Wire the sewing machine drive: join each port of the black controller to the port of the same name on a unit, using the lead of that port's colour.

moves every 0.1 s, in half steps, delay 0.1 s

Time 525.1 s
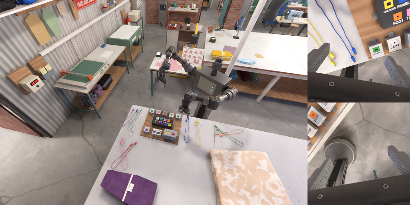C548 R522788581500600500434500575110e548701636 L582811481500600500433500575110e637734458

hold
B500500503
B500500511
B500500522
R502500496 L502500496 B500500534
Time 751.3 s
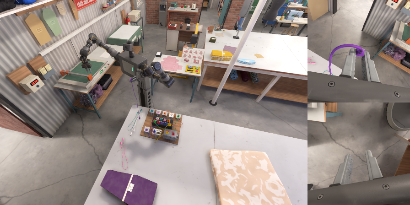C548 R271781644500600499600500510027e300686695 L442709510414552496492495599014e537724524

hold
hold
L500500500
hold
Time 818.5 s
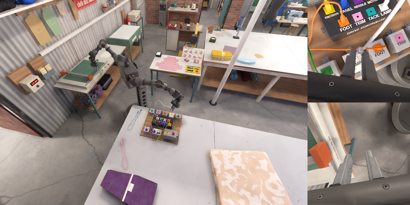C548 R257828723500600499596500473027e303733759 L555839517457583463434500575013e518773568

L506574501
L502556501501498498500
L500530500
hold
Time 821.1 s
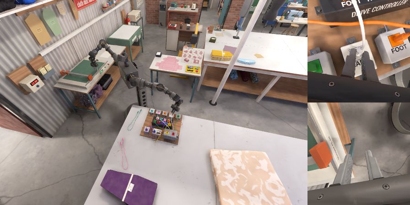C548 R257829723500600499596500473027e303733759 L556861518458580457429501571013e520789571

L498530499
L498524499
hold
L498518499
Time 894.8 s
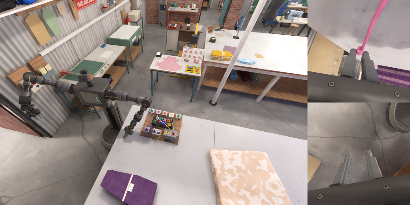C548 R182805463501600499583500555027e184710522 L410865437447565445576508435013e479769496

L543360522550466539500e495372584
L551364524551462542500
L568374530551458542500
L582388537548456538500
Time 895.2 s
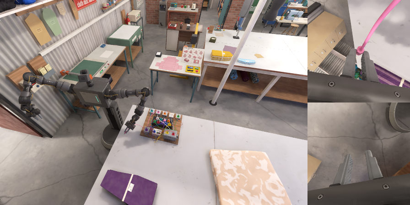C548 R182805463501600499583500555027e184710522 L418837441442567454581544462013e479744511

L600410545547452531500
L613434551545450526500
L622458556545450521500
L626472556543450521500
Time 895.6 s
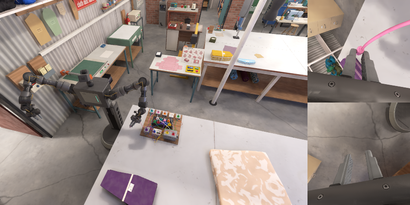C548 R182805463501600499583500555027e184710522 L437819450441569457574567506013e472725527

L630484557539448521500
L632490558536446522500
L630498557533444520500
L630506557531440519500
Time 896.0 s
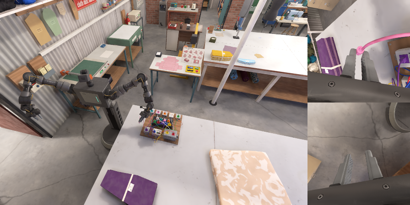C548 R182805463501600499583500555027e184710522 L462815461446572456554569548013e468721536

L629516559531436519500
L627522558530434521500
L626526556529432523500
L621528553529432523500
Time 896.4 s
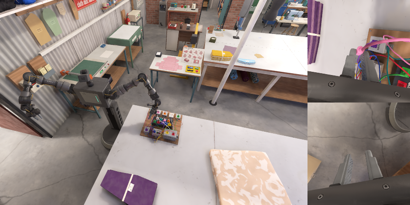C548 R182805463501600499583500555027e184710522 L487817473456575451516561578013e469726542

L614530550528428524500
L601530544527426526500
L587532537524426529500
L578532532523428531500
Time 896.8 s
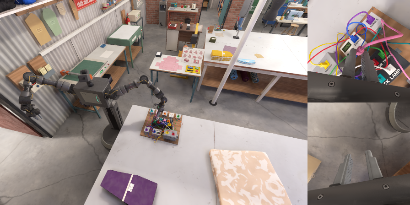C548 R182805463501600499583500555027e184710522 L510822483467578446467544584013e472736545

L570532529522428533500
L564534528519428535500
L559542526514428535500
L553552523508434535500
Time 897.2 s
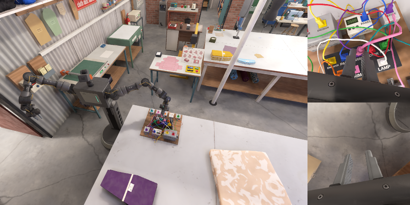C548 R182805463501600499583500555027e184710522 L524828490477579444422520560013e475746544

L541570517505450527500
L526584510503468517500
L512578503
L504558500502494501500
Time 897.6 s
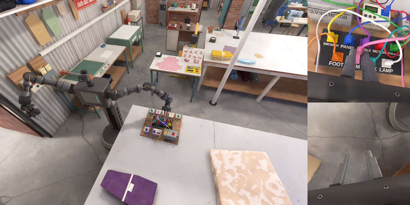C548 R182805463501600499583500555027e184710522 L532841493482577439404501529013e478762542

L500530500
hold
L499500502500500500500
hold
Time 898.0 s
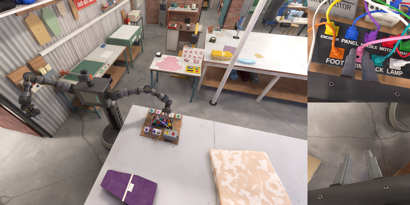C548 R182805463501600499583500555027e184710522 L533849493484578439404500526013e478767541

hold
L500502500
L498506504
L497508505
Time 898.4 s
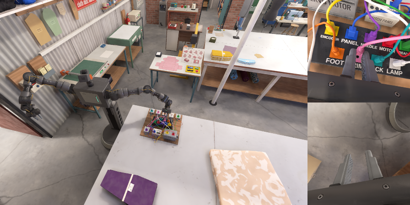C548 R182805463501600499583500555027e184710522 L533849493483578439404500526013e478768540

L499510506
L500512504
L499512502
L500510500
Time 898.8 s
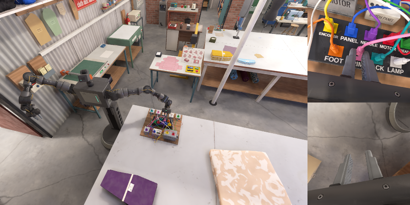C548 R182805463501600499583500555027e184710522 L533851494483578439404500526013e478769540

L500510500
L500510500
L500512500
L500516500
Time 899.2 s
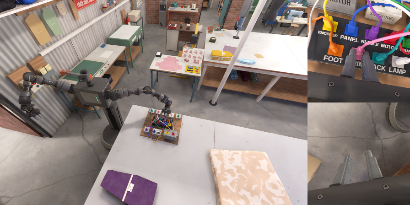C548 R182805463501600499583500555027e184710522 L533853494484577439403500526013e478771540

L501518498
L501516498
L501520498
L501520498
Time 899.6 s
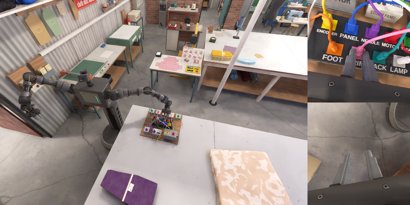C548 R182805463501600499583500555027e184710522 L533854495484577438403500526013e478772540

L501520498
L501524498
hold
L501522498
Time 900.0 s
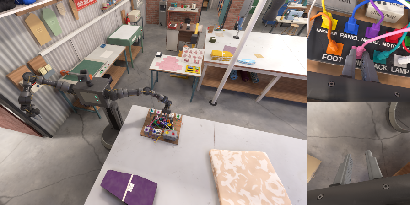C548 R181806464501600499583500555027e184710522 L533855495484576437403501526013e478774539

L502518496
L500512496
L500508496
L499502497
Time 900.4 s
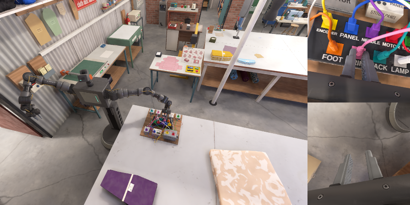C548 R181806464501600499583500555027e184710522 L533855495484576438403501526013e478773539

L499498497
hold
hold
hold
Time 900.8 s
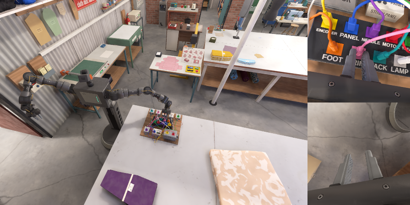C548 R182805463501600499583500555027e184710522 L533855495483578439404500526013e478772540

hold
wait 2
L501498498500500500515e499494502
L500496500
L504478511
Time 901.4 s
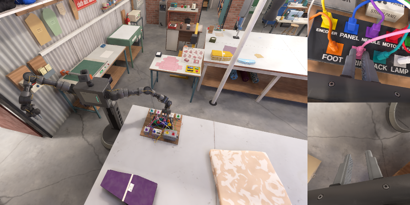C548 R182805463501600499583500555027e184710522 L533855495483578440404500526014e478771540

L506456525
L507420532
L504392533
L497372539
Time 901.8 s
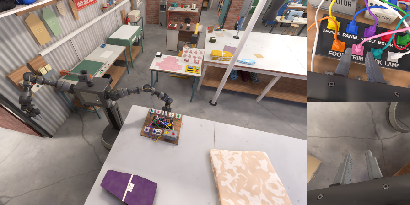C548 R182805463500600499583500555027e184710522 L534844499484578440403500526028e478765543

L485374550
L466400581503500499500
L450434609504500500500
L440460631507498499500
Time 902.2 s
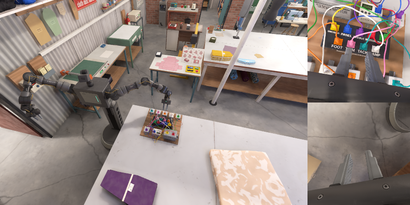C548 R182805463501600499583500555027e184710522 L530822511484579441403500526028e472747552

L438472630507498499500
L450484600
L466490566
L478494543502502501500
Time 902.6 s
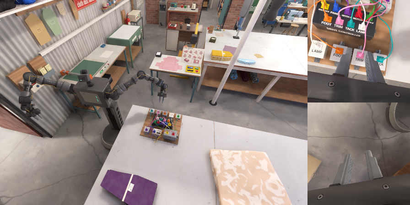C548 R182805464501600499583500555027e184710522 L519817533486581444403500525028e461736567

L483494541504500500500
L483496541
L482494542503500499500e483468503
L478492547503500499500e485456490
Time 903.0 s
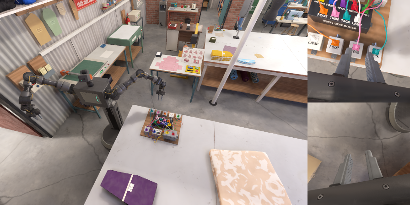C548 R182805463501600499583500555027e184710522 L516816541486582445403500525028e457733570

L470488554e486458487
L469488556503498499500e489474495
L471488557503500499500e491484500
L474490554503500499500e494492504
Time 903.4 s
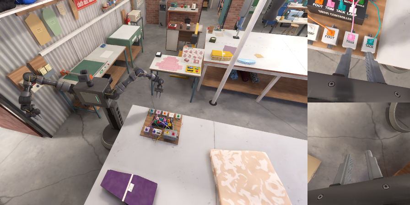C548 R182805463501600499583500555027e184710522 L510814552487584447403500524028e455726569

L480492548503500499500e496498505
L488496530
L495498511
hold
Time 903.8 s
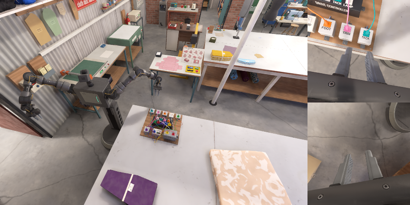C548 R182805463501600499583500555027e184710522 L507813560487585448403500524028e454725569

hold
hold
hold
L491516487497500501500
L480532473495498502500
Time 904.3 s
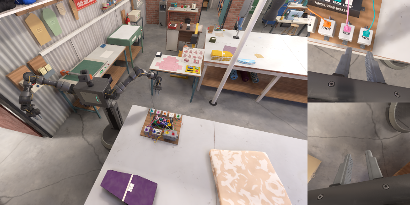C548 R182805463501600499583500555027e184710522 L507813560487585448403500524028e454725570

L465554452493498501500
L454570438491500500500
L446584428493502501500e511508492
L444592427495504502500e516520494
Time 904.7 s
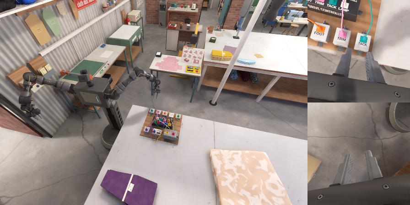C548 R182805463501600499583500555027e184710522 L501822551487582444403501524028e455725568

L456596444e519538502
L474596466e517556515
L491580487e509558522
L497558496e504546520
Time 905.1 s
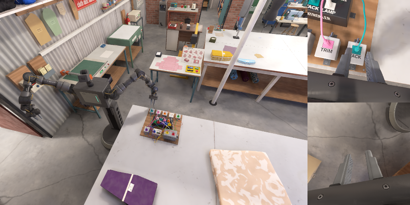C548 R182805463501600499583500555027e184710522 L492841540485580442403500525028e458732569

L500530500e501526512
hold
hold
hold
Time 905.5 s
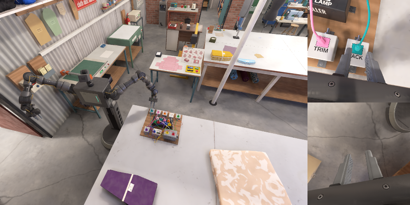C548 R182805463501600499583500555027e184710522 L492849539485580442403500525028e459739572

hold
L497520488
L492540474e511530501
L491552473e510544507
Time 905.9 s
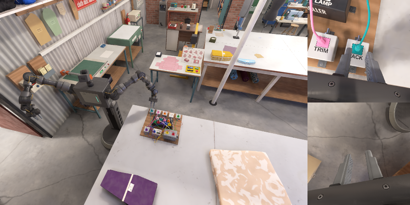C548 R182805463501600499583500555027e184710522 L492849539485581443403500525028e459739572

L495546482e504540511
L499530493e501526507
Le501512503
hold
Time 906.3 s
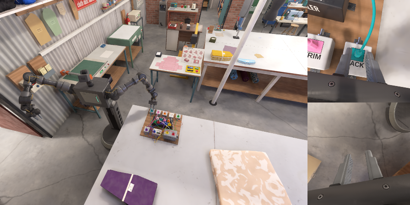C548 R182805463501600499583500555027e184710522 L490858535485580443403500525028e460747573

L500498500500500500473
hold
L500500500
hold
